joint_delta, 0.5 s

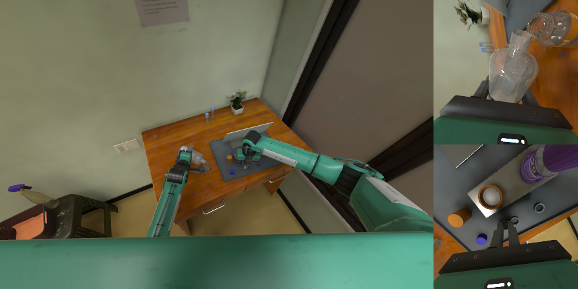R joints 47 31 -74 86 -125 80 57, 568 -164 30, 0 0 -100, -7 -100 0, 11. L joints -2 -2 -11 97 -7 -30 87, 625 128 76, 90 -14 -42, -39 19 -90, 59. Torso joints 724. Base. Head -1 52. Camera 130 -2 775, 62 -1 -79, -2 -100 0

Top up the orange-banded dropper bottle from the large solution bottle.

R500500500500500500500497 L503504500495519494505494 B500500500
